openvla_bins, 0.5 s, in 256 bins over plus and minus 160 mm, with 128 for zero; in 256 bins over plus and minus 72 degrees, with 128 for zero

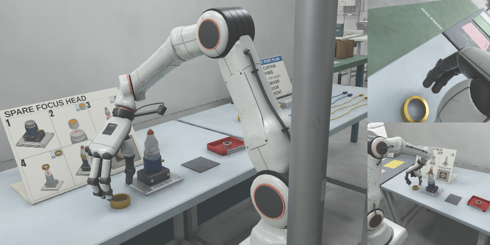R -189 182 1081, 6 95 30, -52 28 -81, 76, tips 21 18 177, 34 115 178, 9 115 177, -14 57 94, -30 56 84. Base. Camera 543, -5 -95 -30

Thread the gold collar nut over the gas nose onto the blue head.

128 129 128 128 128 128 143 128 128 128 128 128 128 128 128 128 128 128 128 128 128 128 128 128 128
